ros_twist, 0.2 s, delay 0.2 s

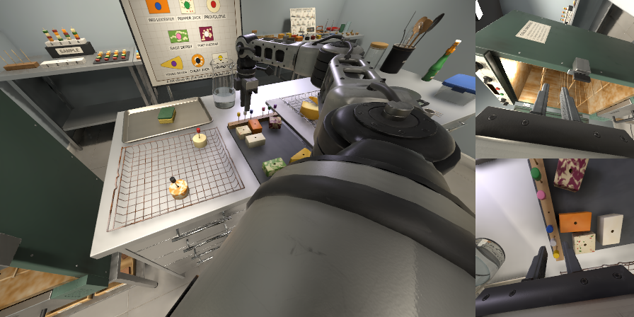R 424 -571 103, 0 0 -100, -85 52 0, 30. L 398 215 140, 100 0 0, 0 0 -100, 22. Base. Head -54 48. Camera 87 -64 445, 40 -54 -74, -80 -59 0

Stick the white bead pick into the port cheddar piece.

right_twist: {linear: {x: -0.003, y: -0.003, z: -0.001}, angular: {x: -0.02, y: -0.03, z: -0.03}}
right_gripper: {position: 0.030}
left_twist: {linear: {x: 0.000, y: 0.000, z: 0.000}, angular: {x: 0.00, y: 0.00, z: 0.00}}
left_gripper: {position: 0.022}
cmd_vel: {linear: {x: 0.000, y: 0.000}, angular: {z: 0.00}}
head: {pan: 0.00, tilt: 0.00}
